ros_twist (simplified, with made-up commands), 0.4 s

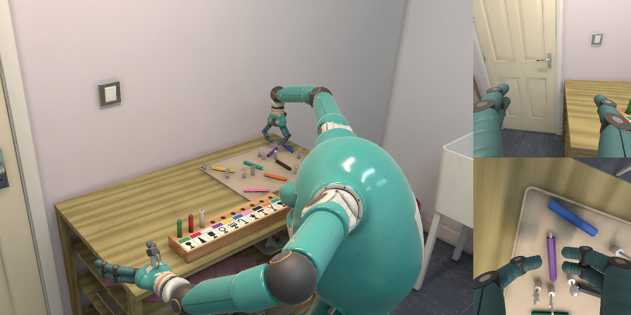R 280 -782 46, -1 1 -100, -95 32 1, 26, tips 0 -22 129, 12 21 131, -12 21 131. L 536 332 204, 83 -55 -5, -55 -83 -6, 126, tips 0 75 145, 12 -74 147, -12 -74 147. Base. Camera 102 1246 977, 16 -88 -45, -98 -19 3

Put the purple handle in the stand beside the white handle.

right_twist: {linear: {x: 0.004, y: -0.004, z: -0.080}, angular: {x: 0.00, y: 0.00, z: 0.01}}
right_gripper: {position: 0.026}
right_thumb: {thumb_x: 0.000, thumb_y: 0.000, thumb_z: 0.000}
right_index: {index_x: 0.000, index_y: 0.000, index_z: 0.000}
right_middle: {middle_x: 0.000, middle_y: 0.000, middle_z: 0.000}
left_twist: {linear: {x: 0.000, y: 0.000, z: 0.000}, angular: {x: 0.00, y: 0.00, z: 0.00}}
left_gripper: {position: 0.126}
left_thumb: {thumb_x: 0.000, thumb_y: 0.000, thumb_z: 0.000}
left_index: {index_x: 0.000, index_y: 0.000, index_z: 0.000}
left_middle: {middle_x: 0.000, middle_y: 0.000, middle_z: 0.000}
cmd_vel: {linear: {x: 0.000, y: 0.000}, angular: {z: 0.000}}
